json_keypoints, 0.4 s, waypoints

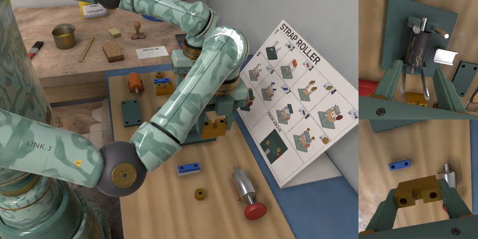R 537 -157 186, 0 0 -100, 100 0 0, 58. L 527 36 143, -9 0 -100, -100 1 9, 47. Base. Camera 330 -609 686, 19 69 -70, 97 -23 3
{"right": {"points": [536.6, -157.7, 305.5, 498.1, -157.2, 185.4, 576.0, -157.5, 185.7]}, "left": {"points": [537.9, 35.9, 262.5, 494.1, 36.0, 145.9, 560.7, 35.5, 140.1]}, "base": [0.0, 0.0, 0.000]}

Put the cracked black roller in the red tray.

{"right": {"points": [537.0, -158.1, 306.2, 504.4, -157.6, 186.1, 570.3, -157.8, 186.3]}, "left": {"points": [551.8, 34.7, 187.2, 494.3, 35.1, 76.8, 559.7, 34.9, 62.9]}, "base": [0.0, -0.1, 0.000]}
